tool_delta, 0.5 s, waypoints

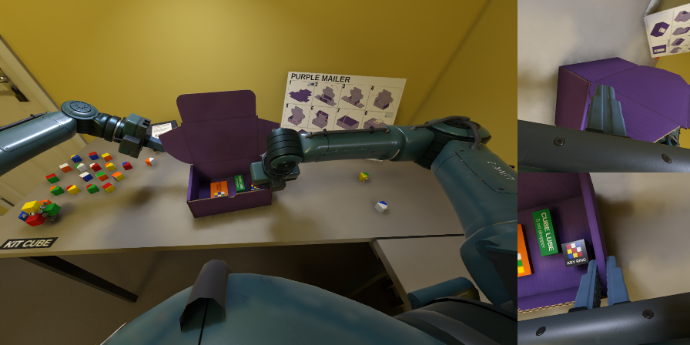R 30 376 348, -8 90 42, 98 -2 21, 9. L -266 311 430, 80 57 16, 56 -82 12, 0. Base. Head -13 43. Camera 445, 0 69 73, 100 0 0

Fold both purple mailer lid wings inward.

R499500505500500500491 L449503508500512500500 B500500500
